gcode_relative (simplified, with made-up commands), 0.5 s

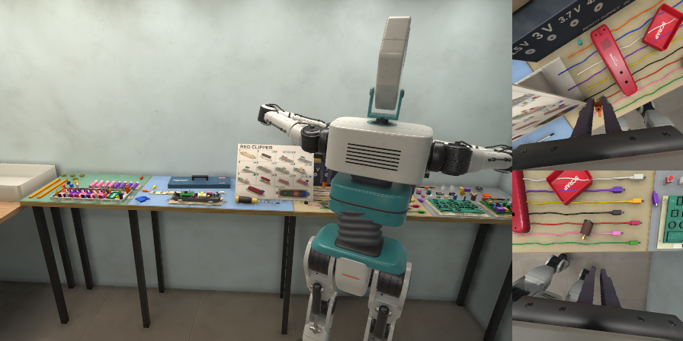R 321 -129 99, 0 0 -100, 28 -96 0, 12. L 324 241 108, 1 0 -100, 7 -100 0, 20. Base. Camera -1142 -115 712, 84 42 -35, 46 -89 2

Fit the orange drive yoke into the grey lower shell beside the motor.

T2 G91 G1 X0.0 Y0.0 Z0.0 A0.0 B0.0 C0.0 S14.1
M100 (base) 0.0 0.0 11.1
